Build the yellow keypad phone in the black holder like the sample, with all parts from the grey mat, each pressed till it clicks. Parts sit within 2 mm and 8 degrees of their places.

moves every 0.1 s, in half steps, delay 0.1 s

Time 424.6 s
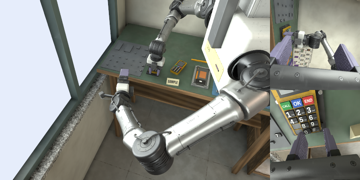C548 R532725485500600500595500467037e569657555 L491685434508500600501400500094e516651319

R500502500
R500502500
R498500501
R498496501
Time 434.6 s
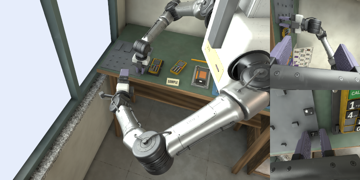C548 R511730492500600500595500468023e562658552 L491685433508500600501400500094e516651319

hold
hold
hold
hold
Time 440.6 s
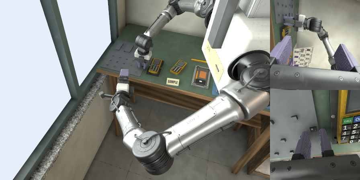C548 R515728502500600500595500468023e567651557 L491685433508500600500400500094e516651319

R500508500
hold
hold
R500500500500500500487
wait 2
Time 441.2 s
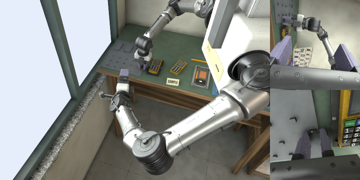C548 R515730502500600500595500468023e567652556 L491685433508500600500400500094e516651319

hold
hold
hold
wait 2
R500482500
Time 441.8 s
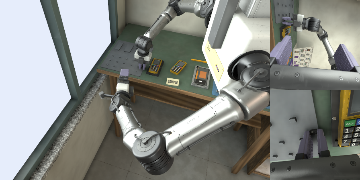C548 R515730502500600500595500468014e567652556 L491685433508500600500400500094e516651319

R500466498
R506460493
R516466483
R533476465
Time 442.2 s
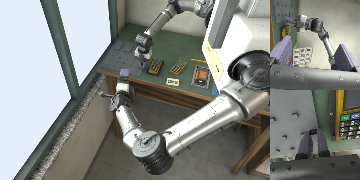C548 R515724501500600500595500468014e567650557 L491685434508500600501400500094e516651319

R546488451
R546498451
R536504459
R522508476
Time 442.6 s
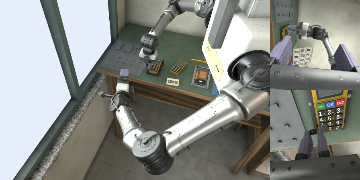C548 R523721492500600500595500468014e567651557 L491685433508500600500400500094e516651319

R511510490
R502506499
hold
hold
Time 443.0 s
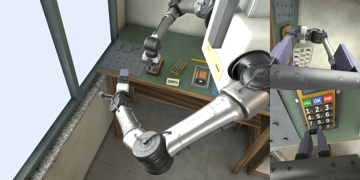C548 R526723489500600500595500468014e567654556 L491685433508500600500400500094e516651319

R500506500
R500510500
R500514500
R500512500
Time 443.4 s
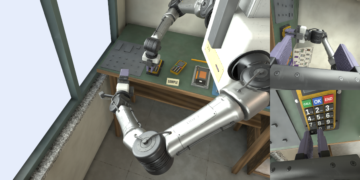C548 R526724489500600500595500468014e567654555 L491685433508500600500400500094e516651319

R500508500
R500504500
hold
R500502500500500500514
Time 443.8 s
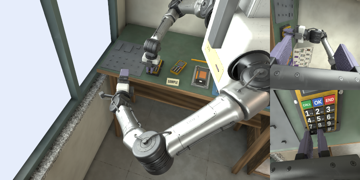C548 R526726489500600500595500468014e568655555 L491685433508500600500400500094e516651319

R500500500500500500503
hold
hold
hold
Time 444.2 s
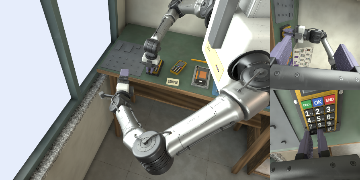C548 R526726489500600500595500468016e568655555 L491685433508500600500400500094e516651319

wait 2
R500494500
R504490501
R514490509
R525496514
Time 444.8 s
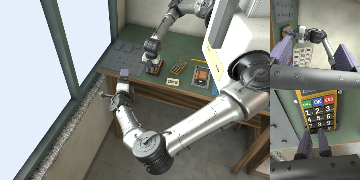C548 R526724489500600500595500468017e568655555 L491685433508500600500400500094e516651319

R522504513
R509510504
R500514500
R500514500
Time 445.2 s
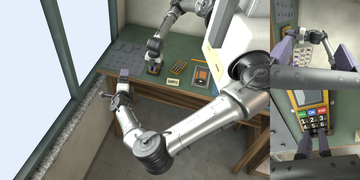C548 R530725491500600500595500468017e570652557 L491685434508500600500400500094e516651319

R502512500
hold
hold
R502494500
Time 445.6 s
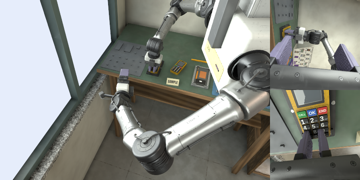C548 R529726491500600500595500468016e570653557 L491685434508500600501400500094e516651319

R501472502500500500540
R507442516504500501540
R511424540509500498540
R526426574515500495540
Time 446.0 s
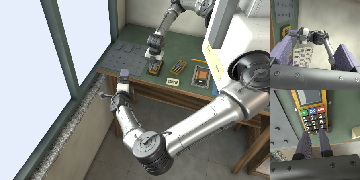C548 R531718493500600502595501468025e570649559 L491685433508500600500400500094e516651319

R537442599520500492540
R540460604522500493540
R533474588518500494540
R520488556512500494537
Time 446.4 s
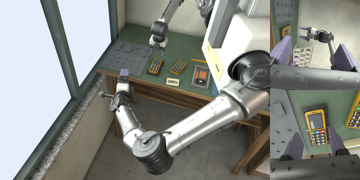C548 R538707513505599516595501468061e577628565 L491685434508500600500400500094e516651319

R510496527507500497500
hold
hold
hold
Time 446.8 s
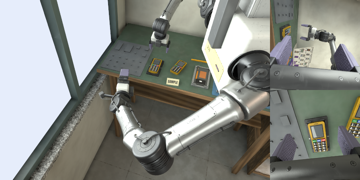C548 R540706518506598520595501468094e580621566 L491685433508500600500400500094e516651319

hold
hold
hold
hold
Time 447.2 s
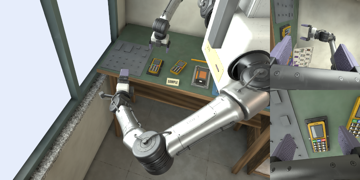C548 R540706518506598520595501468094e580621566 L491685433508500600500400500094e516651319

hold
hold
hold
hold
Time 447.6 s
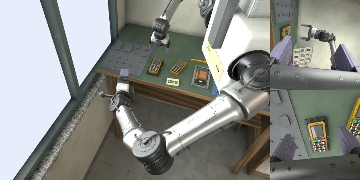C548 R540706518506598520595501468094e580621566 L491685433508500600500400500094e516651319

done
